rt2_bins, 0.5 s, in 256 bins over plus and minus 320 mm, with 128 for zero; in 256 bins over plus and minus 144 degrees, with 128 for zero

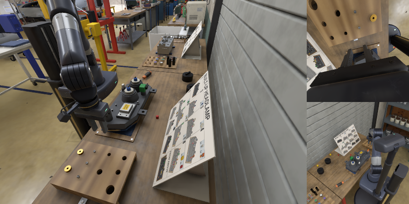R 355 -398 1004, 1 1 -100, -100 3 -1, 34. Base. Camera 649 -701 1417, -20 76 -63, 97 23 -3

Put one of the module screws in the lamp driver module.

0 120 79 126 128 128 128 199 128 128 128
